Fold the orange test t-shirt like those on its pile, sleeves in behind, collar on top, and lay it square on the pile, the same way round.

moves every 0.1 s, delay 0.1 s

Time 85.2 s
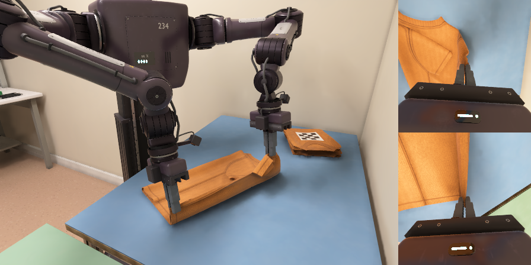C522 R487594368517596478558472424004e415492358 L554579413511599487560483422002e578487483

R496499506495500496500 L487497515497500498500
R495499505495500496500 L487498515497500497500
R495499505495500497500 L488499515497500497500
R497500504497500498500 L492500509
R499500502
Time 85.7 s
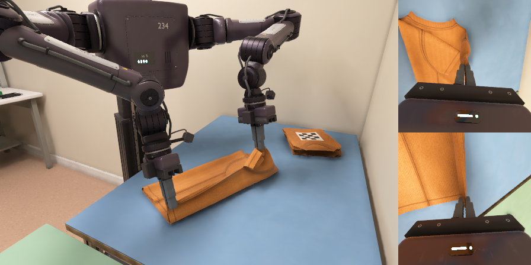C522 R485594371523592470556462427004e413493358 L548578421515597481559476423002e579488489

hold
L500499501
L499499501499500500500
hold
hold
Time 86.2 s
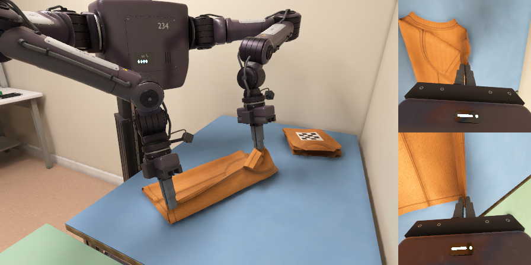C522 R485594371524592469556461427004e413493358 L548578421515597481559476423002e579488490

hold
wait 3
L499499501
R498500502499500499500 L496500504499500499500
R497501503497500497500e500499500 L492503511498500498500
R496502505495500496500 L488506515496500497500
